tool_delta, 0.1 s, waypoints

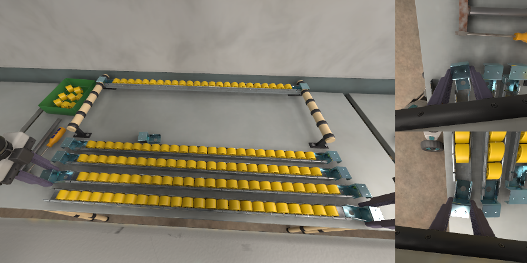R 495 502 65, 0 100 1, 21 -1 98, 40. L -488 501 178, -1 100 1, -11 -1 99, 40. Base. Head 3 54. Camera 524, 0 81 58, 100 0 0

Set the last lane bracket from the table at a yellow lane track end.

R500492502500500500490 L495491504500499503461 B500500500 E505499
